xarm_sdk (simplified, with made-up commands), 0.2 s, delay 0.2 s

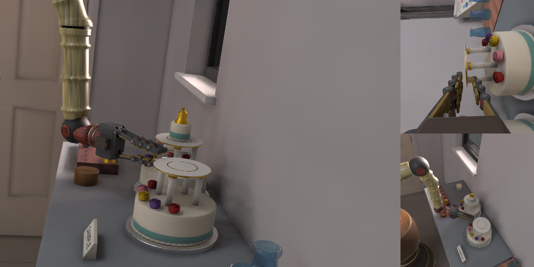R 497 -411 169, 42 -91 -1, -1 1 -100, 22. Base. Camera -106 -1398 509, 58 78 -22, 81 -56 15
arm.set_servo_cartesian([496.8, -410.6, 168.7, -90.8, -0.1, -155.3])
arm.set_gripper_position(143)
base.move(0.0, 0.0, 0.0)

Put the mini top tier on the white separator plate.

arm.set_servo_cartesian([511.3, -318.6, 174.9, -90.5, -0.7, -148.1])
arm.set_gripper_position(467)
base.move(0.0, -0.2, 0.0)
